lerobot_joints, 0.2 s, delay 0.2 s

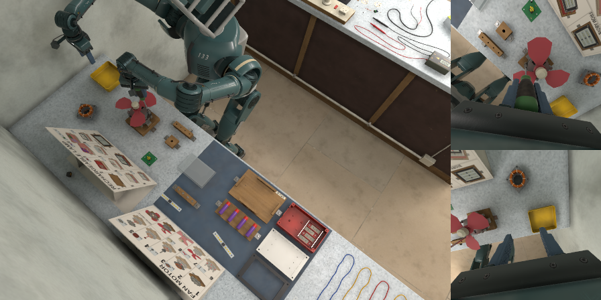R joints 131 53 -119 90 -66 95 22, 471 -323 295, 1 0 -100, 18 -98 0, 56. L joints 121 6 -103 91 121 -81 124, 389 -50 248, 0 0 -100, 70 -72 0, 29. Torso joints 366. Base. Camera 599 780 1422, -25 -31 -92, -77 64 0
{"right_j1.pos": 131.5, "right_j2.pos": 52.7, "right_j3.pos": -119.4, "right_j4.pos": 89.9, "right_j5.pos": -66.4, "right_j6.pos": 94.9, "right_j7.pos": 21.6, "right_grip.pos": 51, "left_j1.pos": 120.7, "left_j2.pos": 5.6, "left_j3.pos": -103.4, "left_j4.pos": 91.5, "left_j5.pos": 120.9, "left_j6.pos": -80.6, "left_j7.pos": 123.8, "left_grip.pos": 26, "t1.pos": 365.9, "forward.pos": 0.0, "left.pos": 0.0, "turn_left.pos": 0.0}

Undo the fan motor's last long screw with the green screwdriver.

{"right_j1.pos": 131.5, "right_j2.pos": 52.7, "right_j3.pos": -119.4, "right_j4.pos": 89.8, "right_j5.pos": -66.3, "right_j6.pos": 94.9, "right_j7.pos": 21.6, "right_grip.pos": 51, "left_j1.pos": 121.9, "left_j2.pos": 5.3, "left_j3.pos": -104.9, "left_j4.pos": 91.9, "left_j5.pos": 122.1, "left_j6.pos": -79.2, "left_j7.pos": 136.1, "left_grip.pos": 1, "t1.pos": 365.7, "forward.pos": 0.0, "left.pos": 0.2, "turn_left.pos": 0.0}
